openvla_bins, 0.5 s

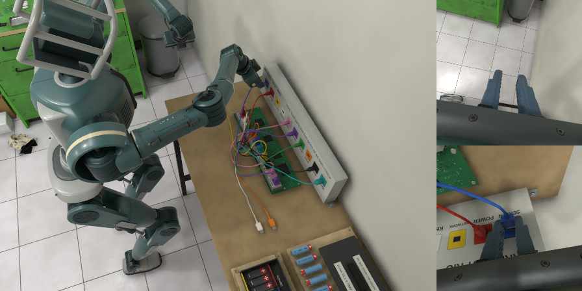R 157 -239 1394, 54 31 78, -33 -78 53, 18. L -161 -394 1429, -19 1 98, 94 -27 19, 23. Base. Camera 1112, 0 -57 -82

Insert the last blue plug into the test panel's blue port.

143 124 131 128 128 128 0 128 128 128 128 128 128 52 128 128 128
